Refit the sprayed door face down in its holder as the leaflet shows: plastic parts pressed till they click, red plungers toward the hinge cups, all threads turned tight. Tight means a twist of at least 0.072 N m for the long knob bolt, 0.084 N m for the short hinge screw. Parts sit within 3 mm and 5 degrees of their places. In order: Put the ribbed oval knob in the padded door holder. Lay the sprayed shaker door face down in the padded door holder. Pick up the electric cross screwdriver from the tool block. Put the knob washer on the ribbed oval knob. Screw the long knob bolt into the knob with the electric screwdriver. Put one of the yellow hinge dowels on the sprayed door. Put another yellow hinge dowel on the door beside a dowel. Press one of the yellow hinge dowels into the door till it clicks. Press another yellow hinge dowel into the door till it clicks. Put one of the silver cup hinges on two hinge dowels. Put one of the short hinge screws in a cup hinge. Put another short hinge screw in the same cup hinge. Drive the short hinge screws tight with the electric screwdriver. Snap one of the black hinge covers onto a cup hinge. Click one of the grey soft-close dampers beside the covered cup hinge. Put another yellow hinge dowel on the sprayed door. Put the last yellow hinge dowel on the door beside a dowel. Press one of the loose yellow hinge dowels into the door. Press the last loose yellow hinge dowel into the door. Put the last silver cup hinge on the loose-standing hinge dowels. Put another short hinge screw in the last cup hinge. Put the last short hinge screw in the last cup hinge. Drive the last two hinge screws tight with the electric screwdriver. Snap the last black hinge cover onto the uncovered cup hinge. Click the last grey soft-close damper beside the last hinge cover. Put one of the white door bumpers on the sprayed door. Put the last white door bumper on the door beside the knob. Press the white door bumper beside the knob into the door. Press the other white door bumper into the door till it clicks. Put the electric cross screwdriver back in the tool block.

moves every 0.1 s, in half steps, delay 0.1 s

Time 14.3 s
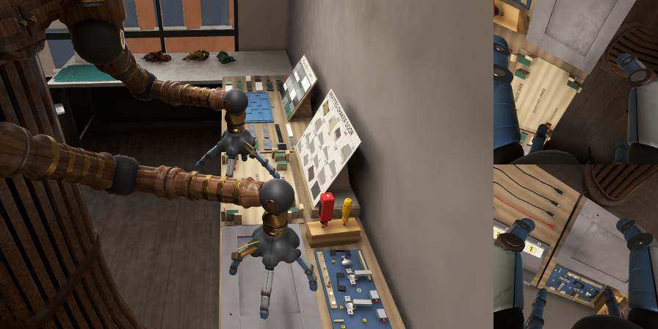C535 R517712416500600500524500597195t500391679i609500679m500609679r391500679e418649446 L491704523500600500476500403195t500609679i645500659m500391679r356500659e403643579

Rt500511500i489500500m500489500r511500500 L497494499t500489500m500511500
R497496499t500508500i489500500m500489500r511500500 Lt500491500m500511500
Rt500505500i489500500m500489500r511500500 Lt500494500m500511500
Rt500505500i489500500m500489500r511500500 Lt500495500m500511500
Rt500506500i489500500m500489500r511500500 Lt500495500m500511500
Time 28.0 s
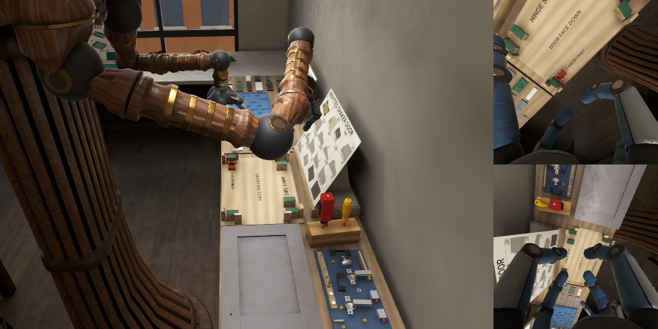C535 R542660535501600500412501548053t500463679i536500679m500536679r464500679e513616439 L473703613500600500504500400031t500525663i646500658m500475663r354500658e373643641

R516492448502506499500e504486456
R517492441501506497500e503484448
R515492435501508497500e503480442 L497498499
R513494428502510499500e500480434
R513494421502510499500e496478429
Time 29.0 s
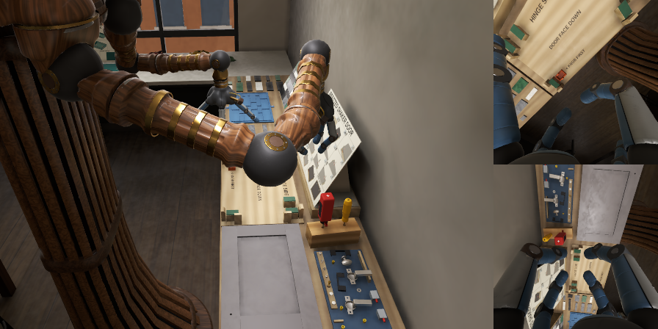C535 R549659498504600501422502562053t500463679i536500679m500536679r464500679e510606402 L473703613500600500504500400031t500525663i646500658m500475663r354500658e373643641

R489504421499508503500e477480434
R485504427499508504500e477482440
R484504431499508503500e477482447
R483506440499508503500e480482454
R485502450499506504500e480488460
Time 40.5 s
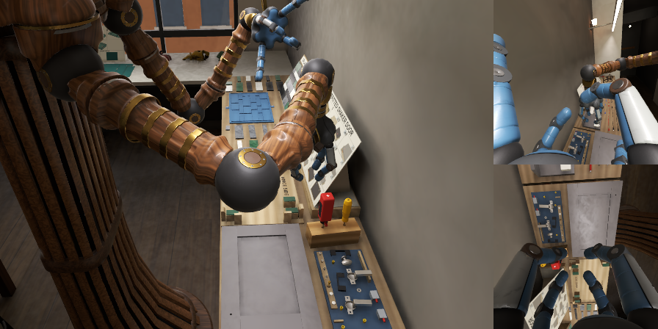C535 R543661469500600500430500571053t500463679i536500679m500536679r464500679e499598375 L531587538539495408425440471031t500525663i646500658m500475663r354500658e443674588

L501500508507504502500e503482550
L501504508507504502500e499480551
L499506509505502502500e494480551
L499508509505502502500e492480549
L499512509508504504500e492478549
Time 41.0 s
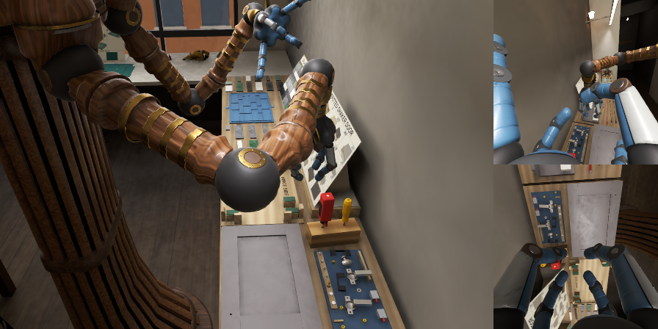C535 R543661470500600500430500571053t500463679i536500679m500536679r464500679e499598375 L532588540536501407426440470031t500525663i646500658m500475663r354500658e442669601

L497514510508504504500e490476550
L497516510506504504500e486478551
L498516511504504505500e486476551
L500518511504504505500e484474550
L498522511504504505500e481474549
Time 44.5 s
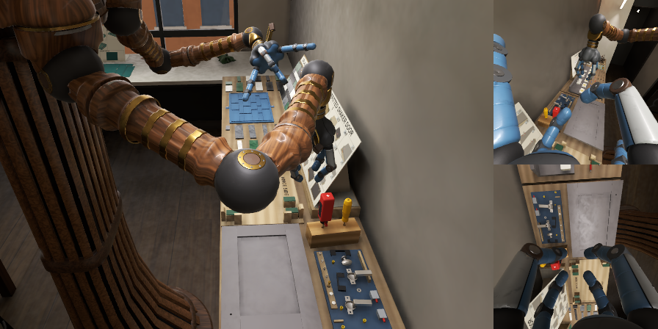C535 R543663470500600500430500571053t500463679i536500679m500536679r464500679e499599375 L529629565533519408449421466031t500525663i646500658m500475663r354500658e406644646

R499534498e501538504 L497534497e506534500
R499544498e501542502 L497542497e504540499
R497550497e501546502 L497548497e503544497
R497544497e501544502 L497544497e506544498
R497540497e501542502 L497540497e506542500
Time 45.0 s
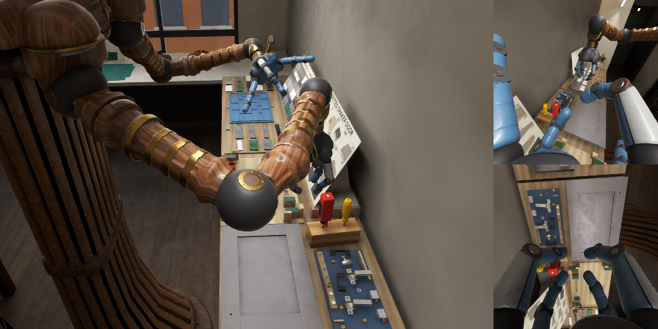C535 R543675470500600500430500571053t500463679i536500679m500536679r464500679e499610375 L528641565533519408449421466031t500525663i646500658m500475663r354500658e405654645

R497538499e501540504 L497538497e507540502
R497540499e501542504 L497538499e507540502
R497538499e501542502 L497538499e507540502
R497540497e501544502 L499542496e506540500
R497538497e501542502 L499540496e506540500
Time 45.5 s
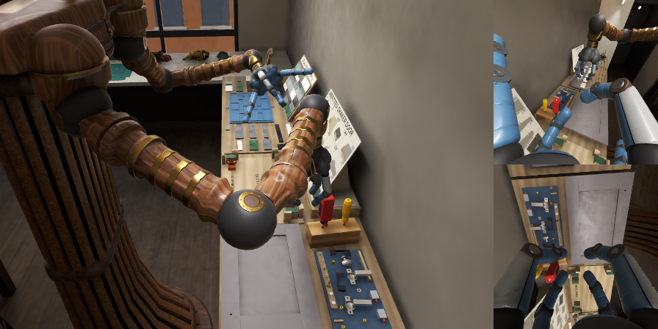C535 R543686470500600500430500571053t500463679i536500679m500536679r464500679e499621375 L528652565533519408449421466031t500525663i646500658m500475663r354500658e405665645

R499536496e503540501 L497536497e507538502
R499540498e503540503 L497538497e507540502
R497542499e501544504 L497540499e506542500
R497540499e501542502 L497538499e506540500
R497536497e501540502 L497536497e506538500
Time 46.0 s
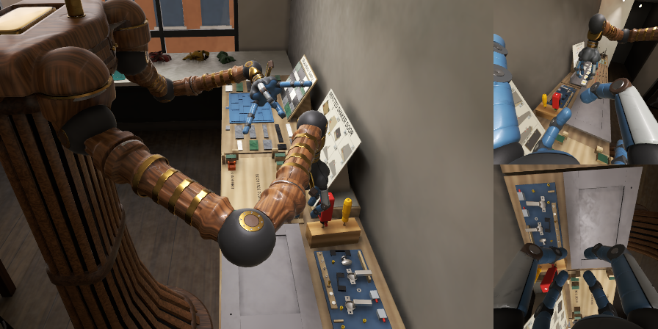C535 R543697470500600500430500571053t500463679i536500679m500536679r464500679e499633375 L529663565533519408449421466031t500525663i646500658m500475663r354500658e405677645

R497538497e501540502 L497538497e506538500
R497538499e501540502 L497538497e506538500
R497536499e503538503 L497536499e507538502
R499540498e501542502 L497538499e506540500
R499538498e501540502 L499536496e506538500
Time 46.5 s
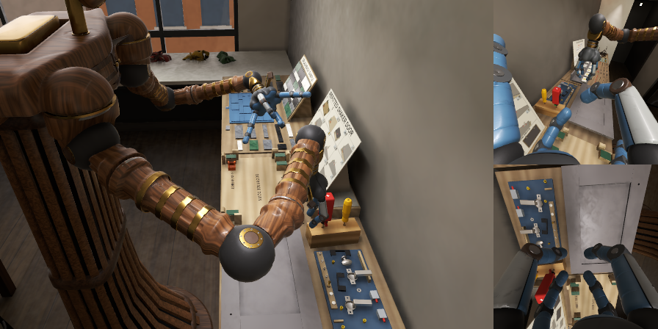C535 R543708470500600500430500571053t500463679i536500679m500536679r464500679e499643375 L528674565533519408449421466031t500525663i646500658m500475663r354500658e405687645

R497536497e501538502 L499536496e506536500
R497534497e501538502 L497536497e505536502
R497536497e501540502 L497536499e505538502
R497538499e501540502 L497536499e506540500
R497538499e501540504 L497536497e506538500
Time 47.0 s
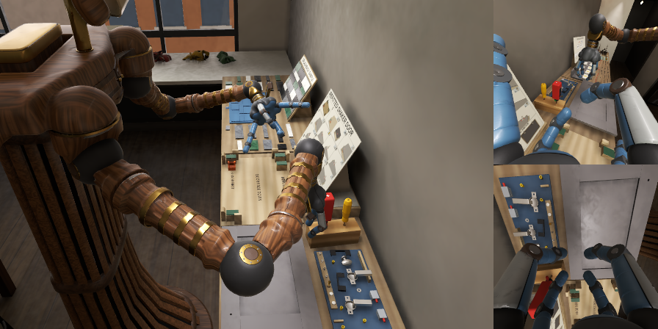C535 R543718470500600500430500571053t500463679i536500679m500536679r464500679e499654375 L528685565533519408449421466031t500525663i646500658m500475663r354500658e405698645

R497538499e501540504 L497536497e504538501
R499534498e503536501 L497534499e505536502
R499526498e503532501 L497526499e508532506
R497516499e503524501 L499516496e508522506
R497508497 L499508496e507510502
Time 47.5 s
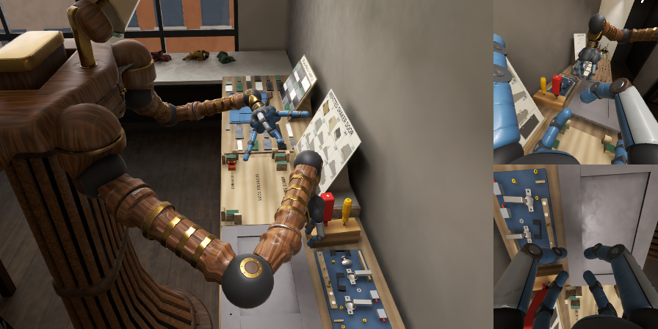C535 R543727470500600500430500571053t500463679i536500679m500536679r464500679e499664375 L528694565533519408449421466031t500525663i646500658m500475663r354500658e406708646

Le504504499
hold
hold
hold
R497480499 L494502506506504504500
R502462499 L489506517511510507500
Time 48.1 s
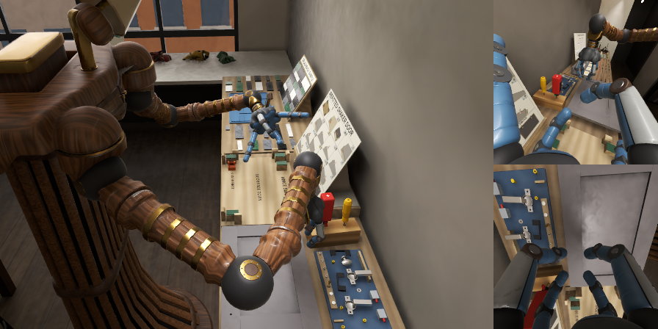C535 R543728470500600500430500571053t500463679i536500679m500536679r464500679e499665375 L528694565533519408449421466031t500525663i646500658m500475663r354500658e406710646

R520470503 L483510525516516509500
R543496508 L482512532520518514500
R562526512 L480514534523520517500
R571550515e521516541 L479516537523522517500
R573562515e522514545 L479514537523524517500
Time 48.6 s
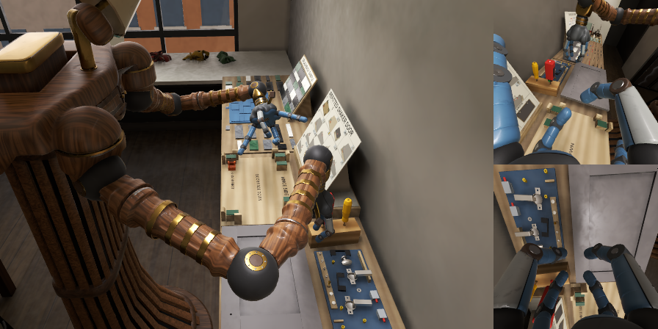C535 R552725472500600500430500571053t500463679i536500679m500536679r464500679e503663380 L524698572517536408453421460031t500525663i646500658m500475663r354500658e411696654

R573562515 L477514538525524517500
R573560515501500497500 L477514536525524517500
R571562515 L476516534525522517500e548430517
R573562515 L478516533525522517500
R570560513 L478514535525524517500
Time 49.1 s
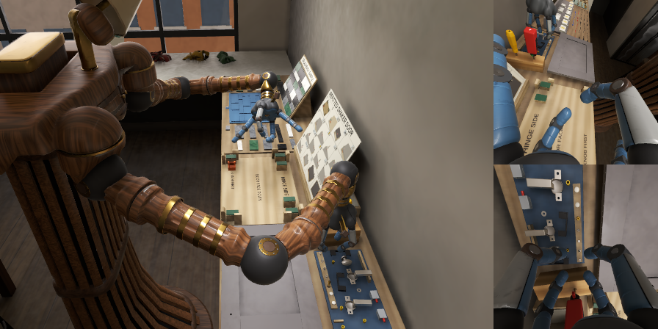C535 R573742476498600500430499571053t500463679i536500679m500536679r464500679e509668394 L517704584491556417456423453031t500525663i646500658m500475663r354500658e422678661

R559556511 L477516536526524519500
R543548508 L478516533525522517500
R522540503 L479514531522520515500
R504532501e502512516 L481512526520518514500
R497518499 L487508517514514510500e535462496
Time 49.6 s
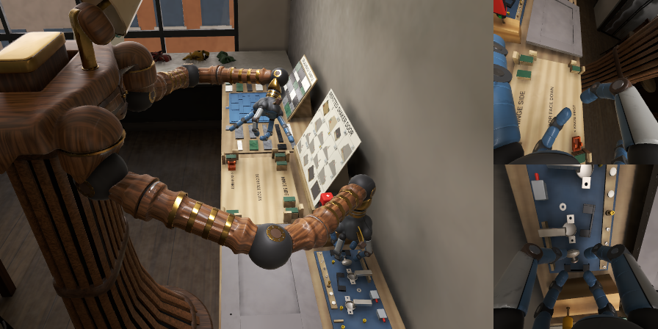C535 R587757480498600500429499571053t500463679i536500679m500536679r464500679e512674408 L511709594466568435458427446031t500525663i646500658m500475663r354500658e432665662

L491504510511510507500e531458498
L493500505e520476497
Le509498497
hold
hold
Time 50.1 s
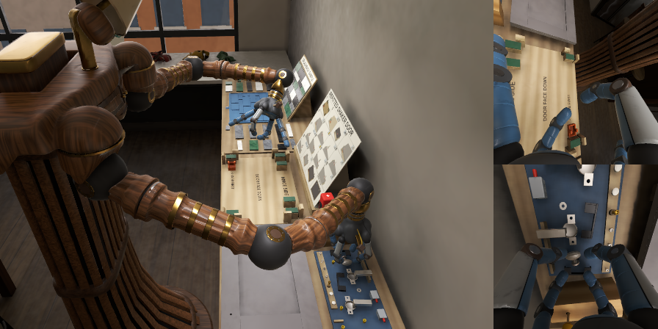C535 R587759480500600500429500571053t500463679i536500679m500536679r464500679e512674408 L509710598457571444458429443031t500525663i646500658m500475663r354500658e437658662

R499498496
hold
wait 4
R497498499
hold
R498498501
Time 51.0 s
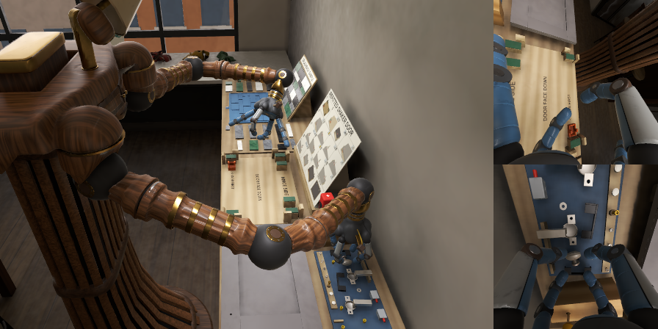C535 R587759480500600500430500571053t500463679i536500679m500536679r464500679e512674408 L509710598457571444458429443031t500525663i646500658m500475663r354500658e437658662

hold
hold
hold
R499516498
R499532498502498499500
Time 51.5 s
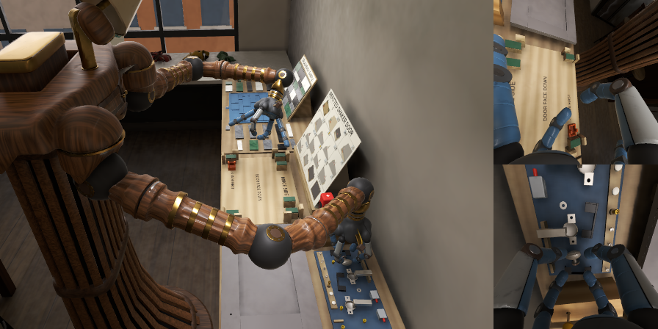C535 R587759480500600500430500571053t500463679i536500679m500536679r464500679e512674408 L509710598457571444458429443031t500525663i646500658m500475663r354500658e437658662

R499534498
R499526498
R497522499
R497520499
R497512499
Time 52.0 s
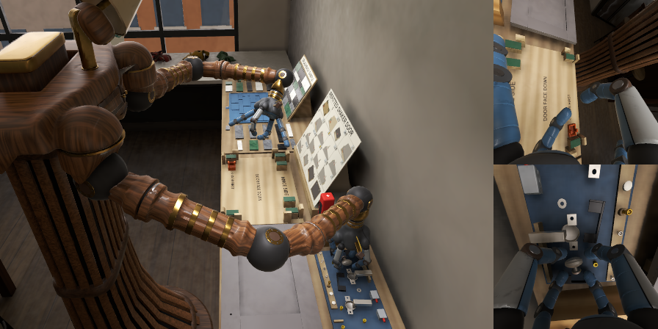C535 R588768480500600501429499570053t500463679i536500679m500536679r464500679e511678410 L509710598457571444458429443031t500525663i646500658m500475663r354500658e437658662

hold
hold
Rt500503500i498500500m500498500r502500500
Rt500506500i495500500m500495500r505500500
hold
Rt500506500i495500500m500495500r505500500
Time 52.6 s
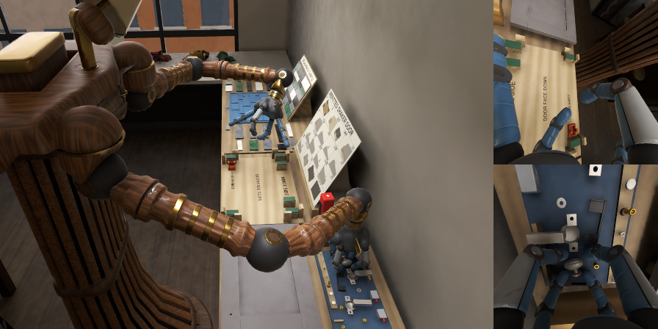C535 R588769480500600501429500570046t500468679i533500679m500533679r467500679e511679411 L509710598457571444458429443031t500525663i646500658m500475663r354500658e437658662

Rt500506500i495500500m500495500r505500500
Rt500506500i495500500m500495500r505500500
Rt500506500i495500500m500495500r505500500
Rt500506500i495500500m500495500r505500500
Rt500501500i495500500m500499500r505500500
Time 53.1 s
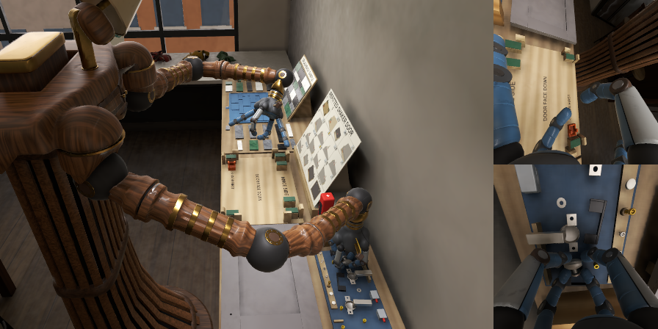C535 R588769480500600501429500570030t500477679i526500679m500527679r474500679e511679411 L509710598457571444458429443031t500525663i646500658m500475663r354500658e437658662

Ri495500500r501500500
Ri494500500
Rt500504498i497500498m499495498r506500497
Rt500508497i493500495m500491496r511500495
Ri493500495m500491496
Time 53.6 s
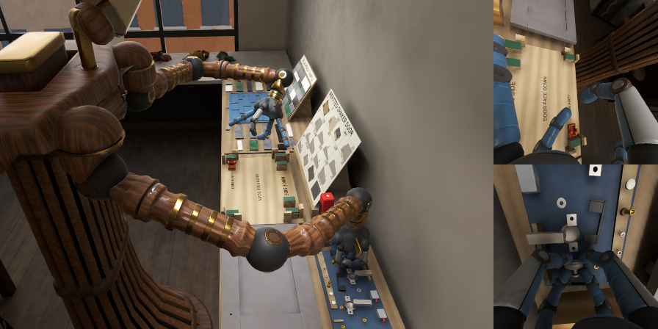C535 R588769480500600501429500570026t500479679i521500679m500524679r475500679e511679411 L509710598457571444458429443031t500525663i646500658m500475663r354500658e437658662

Rt500504498i495500497m499495498
Ri496500498
Rr509499496
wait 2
R497478499 L493508492
R497458497 L488516485
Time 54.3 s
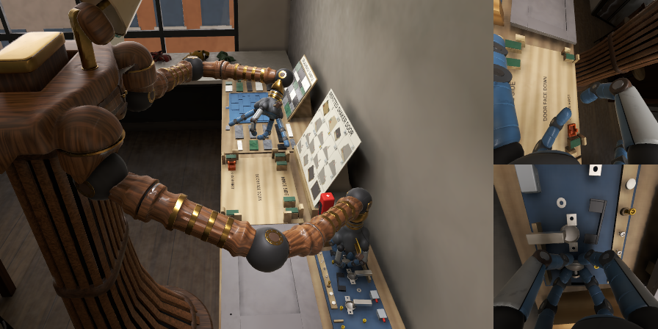C535 R588769480500600501429499570022t500481678i519500677m500522678r476500679e511679411 L509710598457571444457429443031t500525663i646500658m500475663r354500658e437658662

R489450500m500495498r506500497e508474493 L486514484
R478454504t500501500i498500499 L489510487
R454460508502502499500 L493506492
R431470514504504499500t500500502i501500503m500501503r498500503
R413474518504506499500t500500502
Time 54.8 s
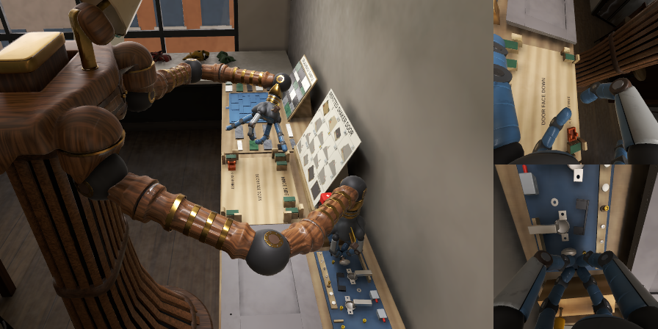C535 R581757482501600502430500571013t500484677i515500675m500517676r484500675e511675404 L507714595457571444458429443031t500525663i646500658m500475663r354500658e435661662

R404474523504506499500t500502502i500500503m500499502r500500503e482508462
R400474524504506499500t500504501i497500501m500496501r503500501e484506467
R414476522504506499500t500505500i495500500m500495500r504500500e487508475
R451486511t500506500i494500500m500494500r505500500
R486496503501500504500t500505500i494500500m500494500r505500500
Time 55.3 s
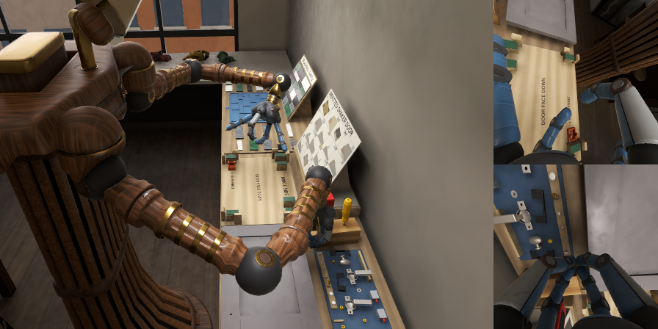C535 R557750488505600505434500575007t500488679i514500679m500515679r485500679e505677392 L507714595457571444458429443031t500525663i646500658m500475663r354500658e435661662

Rt500505500i493500500m500494500r505500500
R499502498t500505499i493500498m500493499r507500499
Rt500504498i495500497m500495498r506500498
Rt500507496i490499495m500491495r508500496
hold
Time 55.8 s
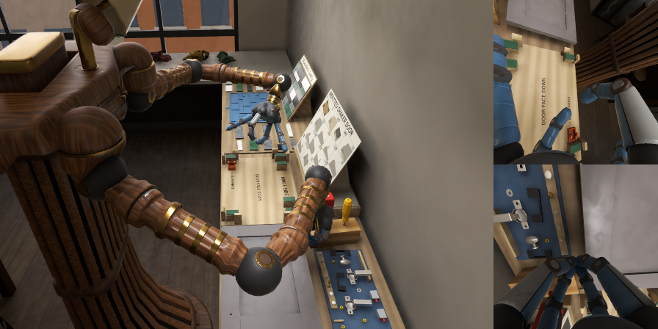C535 R557750488503600505434498575001t500490681i512501681m500511681r487500681e505677392 L507714595457571444458429443031t500525663i646500658m500475663r354500658e435661662

R497496499i489499495m500491495r508500495
R499486498i490500495r508500496
R499474498
R499464498
R505462496t500505497i492500495m500493496r507500496
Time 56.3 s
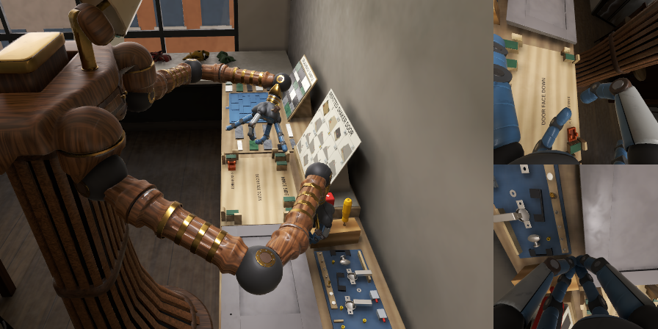C535 R557747488503600505434498575001t500491680i511501681m499511681r488500681e506676392 L507714595457571444458429443031t500525663i646500658m500475663r354500658e435661662

R524478490498496501500t500496499i501501498m500502498r498501498
R543498485498492501500t500481499i520501500m500519500r483501499
R554514483498490501500t500473499i527501501m500526500r476501499
R556522485498490501500t500478499i523500499m500523499r478500500e514492529
R555524483496492501500t500488499m500513499
